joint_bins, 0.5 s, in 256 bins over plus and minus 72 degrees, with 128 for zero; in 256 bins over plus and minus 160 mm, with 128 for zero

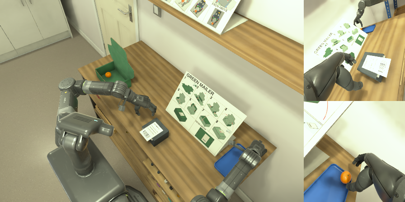R joints 64 26 -29 52 39 -52 0, 747 -327 889, 26 2 -97, 96 7 26, 65, tips 15 7 124, 24 86 125, 6 87 125, -10 40 66, -21 39 60. L joints 74 66 -60 126 77 -61 18, 435 180 976, 10 -9 -99, -74 66 -13, 65, tips 15 -7 124, 24 -86 125, 6 -87 125, -10 -41 66, -22 -39 59. Torso joints 252. Base. Camera 20 -372 1932, 40 49 -78, 76 -64 0

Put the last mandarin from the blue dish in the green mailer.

124 126 128 123 128 136 125 173 128 128 128 128 128 128 128 128 128 128 128 128 128 128 128 128 128 128 128 128 128 128 172 128 128 128 128 128 128 128 128 128 128 128 128 128 128 128 128 128 128 128
